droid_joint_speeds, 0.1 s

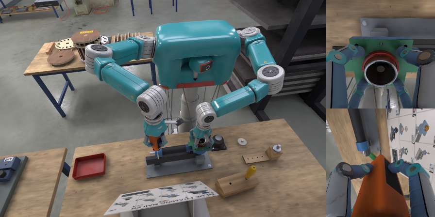R joints 101 56 -91 85 109 -84 96, 516 -238 385, 0 -2 -100, 65 -76 1, 35, tips 0 -24 122, 24 0 122, 0 25 122, -24 0 122. L joints 89 15 -92 80 -89 72 41, 422 -24 195, 0 1 -100, 76 -65 0, 70, tips 0 41 123, 41 0 123, 0 -42 123, -41 0 123. Torso joints 583. Base. Camera 895 -209 962, -68 1 -73, 7 100 -5

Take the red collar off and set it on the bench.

[0.00, 0.00, 0.00, 0.00, 0.00, 0.00, 0.00, 0.84, 0.000, 0.000, 0.000, 0.000, 0.000, 0.000, 0.000, 0.000, 0.000, 0.000, 0.000, 0.000, 0.00, 0.00, 0.00, 0.00, 0.00, 0.00, 0.00, 0.52, 0.000, -0.026, 0.000, -0.027, 0.000, 0.000, 0.000, 0.026, 0.000, 0.035, 0.000, 0.000, 0.000, 0.000, 0.000, 0.00]
